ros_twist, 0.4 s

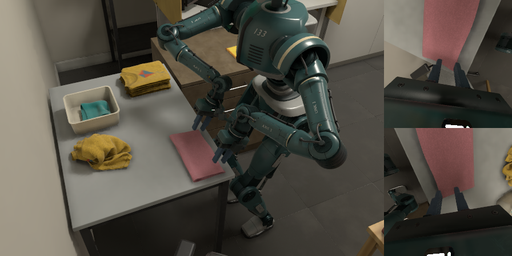R 331 33 50, 44 -1 -90, 90 0 44, 30. L 330 224 51, 44 -2 -90, -90 0 -44, 30. Base. Camera 745 963 988, -28 -68 -68, -92 38 0

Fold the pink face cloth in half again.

right_twist: {linear: {x: -0.003, y: -0.025, z: 0.055}, angular: {x: 0.12, y: 0.33, z: -0.38}}
right_gripper: {position: 0.040}
left_twist: {linear: {x: -0.006, y: -0.003, z: 0.046}, angular: {x: -0.12, y: 0.34, z: 0.39}}
left_gripper: {position: 0.033}
cmd_vel: {linear: {x: 0.000, y: 0.000}, angular: {z: 0.000}}
